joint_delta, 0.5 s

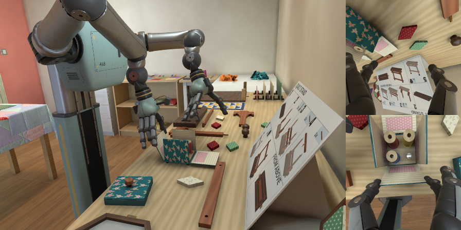R joints 110 27 -121 136 -65 -18 -82, 409 -123 86, 27 1 -96, 10 -99 1, 95, tips 0 -59 145, 23 85 142, 0 54 147, -23 81 144. L joints 91 30 -94 109 -64 -21 39, 572 13 139, 41 -29 -87, 59 81 1, 115, tips 0 67 145, 23 -103 129, 0 -65 147, -23 -100 132. Torso joints 712. Camera 813 -830 397, -41 87 -28, 91 41 -6

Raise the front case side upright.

R511505502443515536441485t500505500i500495502m500492500r500499501 L501500500501499500501499t500499500i500501500m500501500r500496497
